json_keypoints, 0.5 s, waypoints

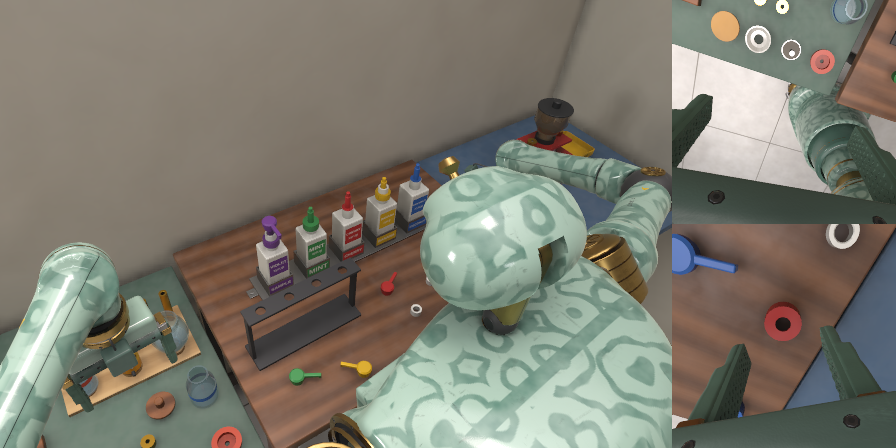R 416 -542 74, 0 1 -100, 52 -85 0, 57. L 388 339 329, 0 0 -100, -1 -100 0, 110. Base. Camera -65 345 993, 55 -44 -71, -61 -79 2
{"right": {"points": [414.9, -543.0, 193.6, 395.3, -509.2, 73.7, 435.8, -575.2, 73.5]}, "left": {"points": [388.4, 339.4, 448.7, 387.6, 274.0, 328.9, 388.6, 404.0, 328.5]}, "base": [0.0, 0.0, 0.000]}

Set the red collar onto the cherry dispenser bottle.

{"right": {"points": [414.4, -542.0, 134.9, 394.6, -508.3, 15.1, 435.0, -574.3, 14.8]}, "left": {"points": [388.6, 339.4, 448.5, 387.7, 274.1, 328.7, 388.7, 404.1, 328.3]}}
